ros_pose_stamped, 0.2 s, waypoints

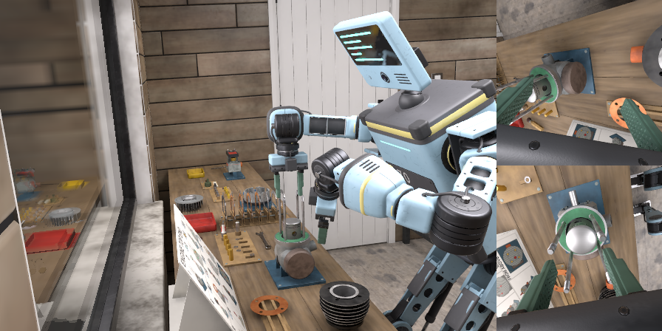R 467 -88 267, 1 2 -100, -100 5 -1, 58. L 433 118 240, -9 -51 -85, 40 76 -51, 110. Base. Camera 840 1206 672, -18 -96 -23, -98 20 -6
right_pose: {position: {x: 0.4668, y: -0.0883, z: 0.2674}, orientation: {x: -0.689, y: 0.725, z: 0.004, w: 0.009}}
right_gripper: {position: 0.0579}
left_pose: {position: {x: 0.4329, y: 0.1177, z: 0.2398}, orientation: {x: 0.211, y: 0.939, z: -0.271, w: 0.011}}
left_gripper: {position: 0.1097}
base: {forward: 0.0000, left: 0.0000, turn_left: 0.000}

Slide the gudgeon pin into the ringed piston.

right_pose: {position: {x: 0.4810, y: -0.1323, z: 0.2860}, orientation: {x: -0.598, y: 0.801, z: -0.003, w: 0.009}}
right_gripper: {position: 0.0361}
left_pose: {position: {x: 0.4311, y: 0.1337, z: 0.2251}, orientation: {x: 0.412, y: 0.882, z: -0.223, w: 0.058}}
